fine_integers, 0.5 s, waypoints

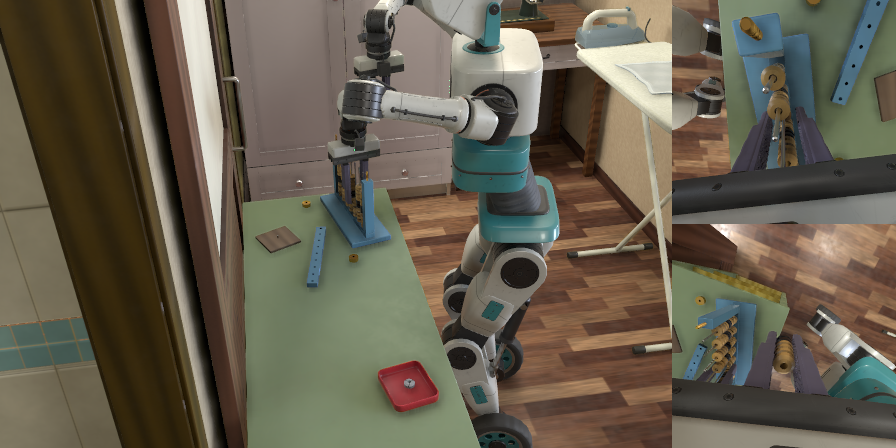R 341 -119 247, 0 0 -100, -89 -46 0, 22. L 389 85 92, 0 0 -100, 89 45 0, 34. Base. Camera 141 1799 1081, 15 -84 -53, -99 -14 -5
34076,-11871,24737,-26811,16360,-8,2183,38945,8535,9227,-16416,-26768,48,3424,0,0,0

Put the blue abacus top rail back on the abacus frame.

34047,-11872,24751,-26810,16360,-18,32,38745,8791,22321,-16420,-26762,59,3424,-10,0,0
